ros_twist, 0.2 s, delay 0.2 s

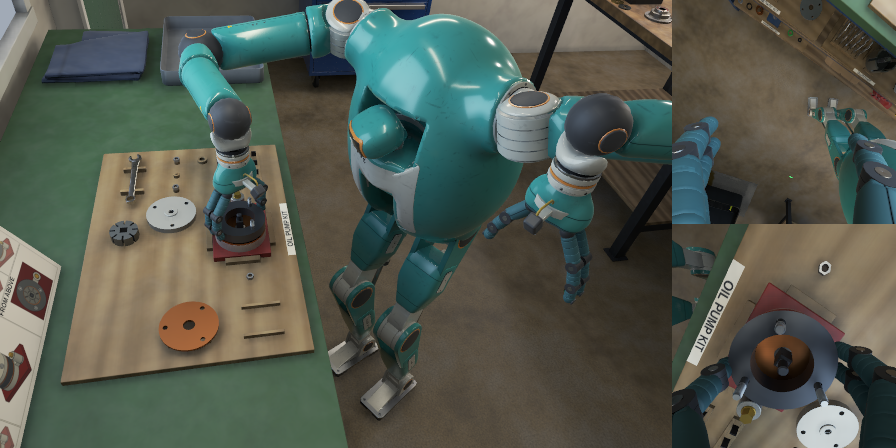R 427 -103 73, 0 2 -100, 99 10 0, 96, tips 0 -58 146, 12 55 147, -12 55 147. L 233 399 265, 1 0 -100, 0 -100 0, 126, tips 0 75 145, 12 -74 147, -12 -74 147. Base. Camera 825 577 822, -51 -51 -69, -75 65 7

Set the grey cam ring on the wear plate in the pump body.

right_twist: {linear: {x: 0.000, y: -0.002, z: -0.014}, angular: {x: 0.00, y: 0.00, z: 0.00}}
right_gripper: {position: 0.099}
right_thumb: {thumb_x: 0.000, thumb_y: -0.180, thumb_z: 0.012}
right_index: {index_x: 0.000, index_y: 0.154, index_z: 0.006}
right_middle: {middle_x: 0.000, middle_y: 0.145, middle_z: 0.006}
left_twist: {linear: {x: 0.000, y: 0.000, z: 0.000}, angular: {x: 0.00, y: 0.00, z: 0.00}}
left_gripper: {position: 0.126}
left_thumb: {thumb_x: 0.000, thumb_y: 0.000, thumb_z: 0.000}
left_index: {index_x: 0.000, index_y: 0.000, index_z: 0.000}
left_middle: {middle_x: 0.000, middle_y: 0.000, middle_z: 0.000}
cmd_vel: {linear: {x: 0.000, y: 0.000}, angular: {z: 0.00}}
